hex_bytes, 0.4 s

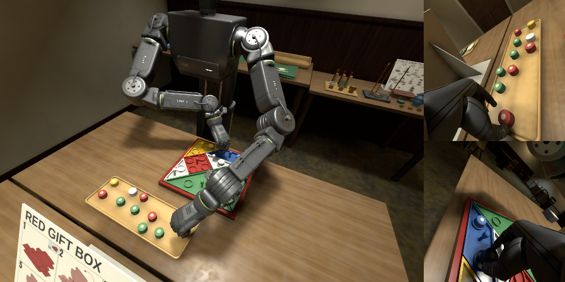R 80 541 614, 0 100 0, 56 0 -83, 13, tips 12 21 105, 13 55 105, 6 38 52, -8 35 47, -18 35 43. L -42 546 270, 0 100 1, 94 0 33, 21, tips 13 -16 104, 12 -63 105, 6 -36 62, -8 -33 55, -18 -33 50. Base. Camera 594, 4 63 78, 100 -7 0

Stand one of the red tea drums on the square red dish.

803804804800800800FFF8008008008008008008008008008008008008008008007F87FC803800800800BCD800800800800800800800800800800800800800800800800800800
